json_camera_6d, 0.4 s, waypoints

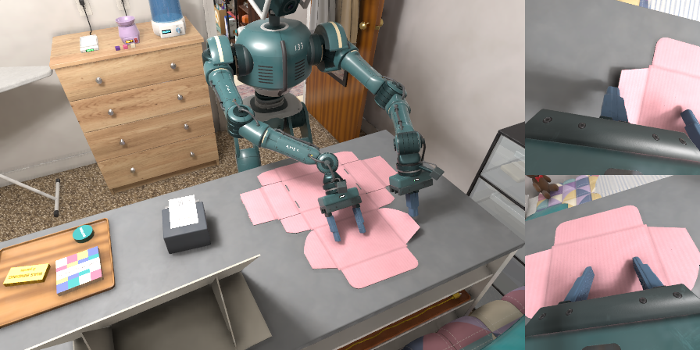R 249 166 986, 28 96 -8, -93 26 -24, 70. L 442 108 1011, 20 94 28, -94 26 -23, 0. Base. Camera 805, -3 -75 -66
{"right": {"position": [0.249, 0.166, 0.986], "rotation": [0.213, -0.143, -0.967, -0.935, 0.258, -0.244], "gripper": 0.070}, "left": {"position": [0.442, 0.108, 1.011], "rotation": [0.288, 0.214, -0.933, -0.937, 0.264, -0.228], "gripper": 0.000}, "base": [0.000, 0.000, 0.000]}

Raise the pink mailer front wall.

{"right": {"position": [0.247, 0.173, 0.994], "rotation": [0.218, -0.124, -0.968, -0.936, 0.255, -0.243], "gripper": 0.070}, "left": {"position": [0.426, 0.096, 0.991], "rotation": [0.287, 0.214, -0.934, -0.940, 0.253, -0.230], "gripper": 0.000}, "base": [0.000, 0.000, 0.000]}
